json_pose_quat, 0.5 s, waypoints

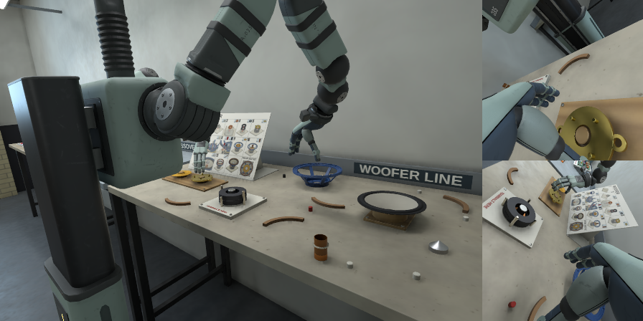R 413 -263 171, 1 0 -100, 34 94 0, 81, tips 13 -18 99, 17 93 103, 3 97 101, -11 97 99. L 419 224 65, -10 -1 -99, 70 71 -8, 81, tips 13 19 99, 18 -97 100, 3 -98 101, -10 -98 98. Base. Camera -250 -655 351, 70 67 -23, 68 -73 -7
{"right": {"position": [0.413, -0.263, 0.171], "rotation": [0.003, 0.175, 0.985, 0.001], "gripper": 0.081, "thumb": [0.013, -0.018, 0.099], "index": [0.017, 0.093, 0.103], "middle": [0.003, 0.097, 0.101], "ring": [-0.011, 0.097, 0.099]}, "left": {"position": [0.419, 0.224, 0.065], "rotation": [0.045, -0.381, -0.923, 0.025], "gripper": 0.081, "thumb": [0.013, 0.019, 0.099], "index": [0.018, -0.097, 0.100], "middle": [0.003, -0.098, 0.101], "ring": [-0.010, -0.098, 0.098]}, "base": [0.000, 0.000, 0.000]}

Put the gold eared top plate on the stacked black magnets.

{"right": {"index": [0.018, 0.096, 0.100]}, "left": {"position": [0.421, 0.224, 0.031], "thumb": [0.013, 0.018, 0.099], "middle": [0.003, -0.097, 0.101]}}
